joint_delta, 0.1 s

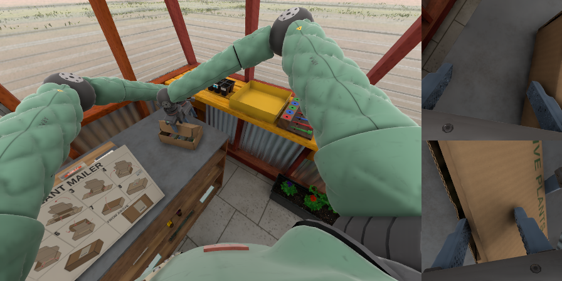R joints 105 16 -123 99 88 -63 22, 777 30 934, 17 -9 -98, 85 -50 20, 56. L joints 91 11 -123 60 -40 59 88, 916 -62 850, -24 -40 -88, -86 51 0, 94. Torso joints 721. Base. Head -13 47. Camera 145 -17 1478, 66 -15 -74, -22 -98 0

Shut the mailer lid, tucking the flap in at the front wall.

R499497496498494498502500 L501501500502500498501501 B500500500
